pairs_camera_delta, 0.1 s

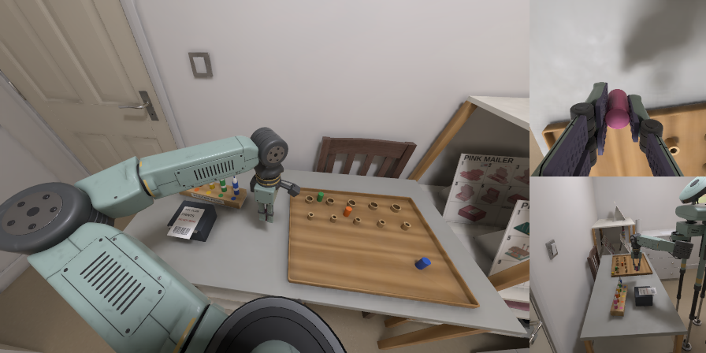R 10 116 559, 1 74 67, 29 -64 71, 19. Base. Camera 581, 0 -74 -67

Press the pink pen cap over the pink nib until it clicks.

position x=-44 y=-27 z=+15 rotation rx=+0.1 ry=-0.3 rz=+0.3 grip=-9
